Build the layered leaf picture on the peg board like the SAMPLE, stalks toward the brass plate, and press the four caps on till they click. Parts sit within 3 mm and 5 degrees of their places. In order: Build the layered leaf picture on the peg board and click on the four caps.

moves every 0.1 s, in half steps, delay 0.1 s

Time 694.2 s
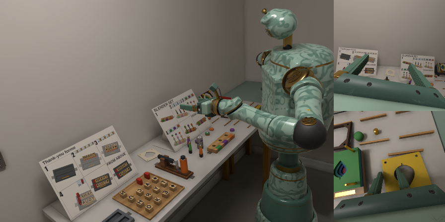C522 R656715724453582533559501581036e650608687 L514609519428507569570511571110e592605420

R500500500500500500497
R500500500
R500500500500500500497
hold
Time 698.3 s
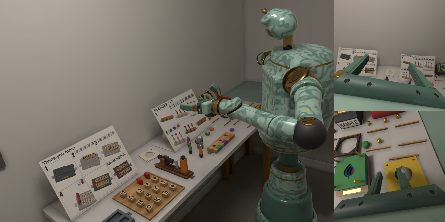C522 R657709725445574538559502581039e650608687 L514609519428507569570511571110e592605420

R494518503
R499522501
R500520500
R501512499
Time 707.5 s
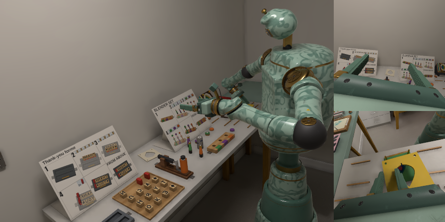C522 R630698716557569455438499421030e623625682 L513609519428507569570511571110e592605420

hold
R513502493
R524504485
R532504478
R532504475e542460518
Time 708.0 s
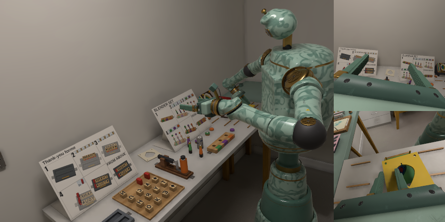C522 R633699714557569455439499421030e629622684 L513609519428507569570511571110e592605420

R526504481499502501500e524468511
R517504486e514482506
R509506492
R503508497
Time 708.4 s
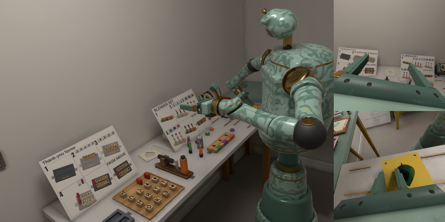C522 R638700710557569454438499421030e635616686 L513609519428507569570511571110e592606420

R500510500
R500512500
R500518500
R500522500
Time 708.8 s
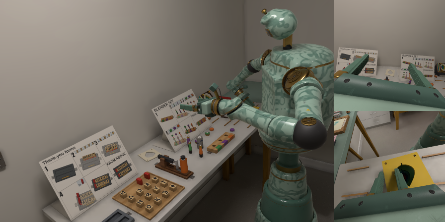C522 R638702709556569454438498422030e635618686 L514609519428507569570511571110e592606420

R500524500
R501522501
R500516500
R500508500500500500510
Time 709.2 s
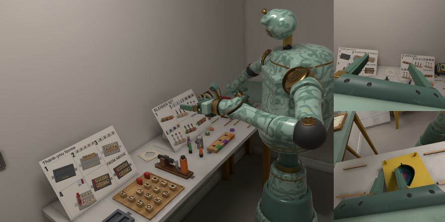C522 R638707710556569454438498422030e631624683 L514609519428507569570511571110e592606420

R500504500
hold
hold
hold
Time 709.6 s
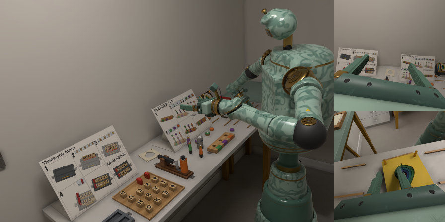C522 R638708709556569454438498422040e630626682 L513609519428507569570511571110e592606420

hold
R501480501
R501460501501498501497
R496440498501494501500
R486434494500488500497
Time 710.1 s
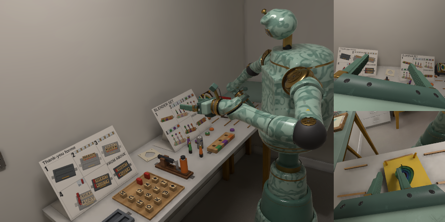C522 R638704710556569455439499421037e634621685 L513609519428507569570511571110e592606420

R473448489499478499500
R464470485499468499500
R461484485500464500500
R461486485500464500500
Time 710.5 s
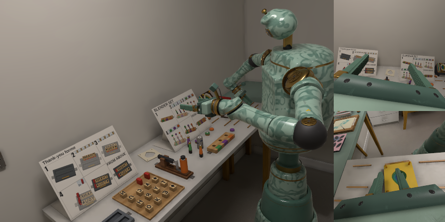C522 R633694708563569465452499412034e637608688 L513609519428507569570511571110e592606420

R461486485499464501500
R461486485499464501500
R461486485499462499500
R461488485499464499500
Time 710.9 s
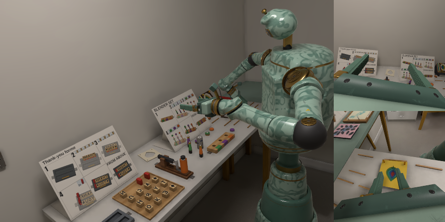C522 R625691705570570483478499403034e637607689 L514609519428507569570511571110e592606420

R461488485500464500500
R462486486500464500500
R461486485500464500500
R461486485500464500500
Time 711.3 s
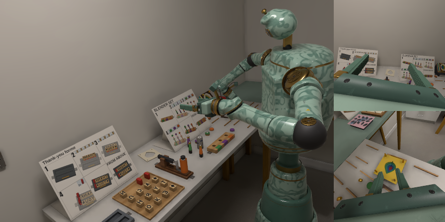C522 R617688702572569503505499400034e635608688 L513609519428507569570511571110e592606420

R461486485500462500500
R461486485500462500500
R461486485500464500500
R461486485500464500500
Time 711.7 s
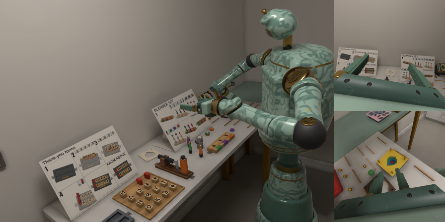C522 R608685698568570523533499405034e633609688 L513609519428507569570511571110e592606420

R459488486500464500500
R461488485500464500500
R461486485500464500500
R459486483500462500500
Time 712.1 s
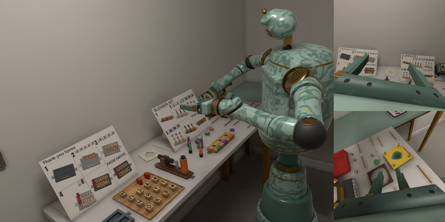C522 R599682695559570540557500418034e630611687 L513609519428507569570511571110e592606420

R458486485500462500500
R459486486500464500500
R461486485500464500500
R459486483500462500500
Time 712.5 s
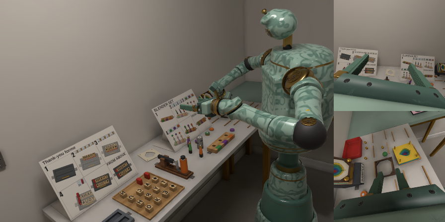C522 R590679692546570555577500436034e628613687 L513609519428507569570511571110e592606420

R458486485500462500500
R458486485500464500500
R461488485500464500500
R461488485500464500500
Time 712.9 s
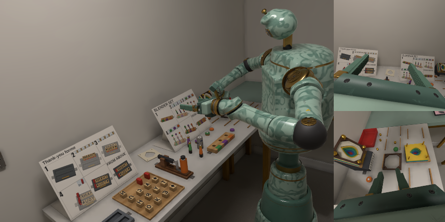C522 R581676689529570565592500460034e626615686 L513609519428507569570511571110e592606420

R459486483500462500500
R458486485501464501500
R461488485501466501500
R466488485500468500500
